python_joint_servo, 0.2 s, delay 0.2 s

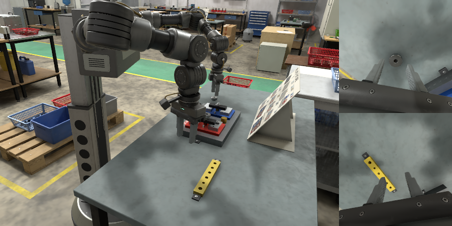R joints 114 58 -124 110 -73 7 88, 461 -431 1002, 0 0 -100, -79 62 0, 46. L joints 96 30 -121 88 -61 6 -13, 563 278 903, 0 0 -100, 33 -94 0, 52. Torso joints 791. Base. Camera 513 -1127 1422, -14 89 -44, 98 17 3
right.servo_j([1.992, 1.014, -2.170, 1.923, -1.276, 0.128, 1.529])
right.gripper.move(0.046)
left.servo_j([1.673, 0.522, -2.120, 1.535, -1.072, 0.104, -0.219])
left.gripper.move(0.052)
torso.move(0.791)
base.move(0.000, 0.000, 0.000)

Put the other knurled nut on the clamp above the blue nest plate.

left.servo_j([1.611, 0.507, -2.129, 1.485, -1.033, 0.078, -0.246])
